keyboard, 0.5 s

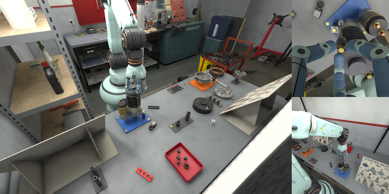R -47 402 522, 0 100 0, -80 0 59, 16, tips 0 -16 146, 14 9 146, -15 5 146. Base. Camera 658, -1 65 76, 100 1 0

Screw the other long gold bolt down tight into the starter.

> r3 q62 z2 thumb 0 -1 0 index 0 -1 0 middle -1 1 0
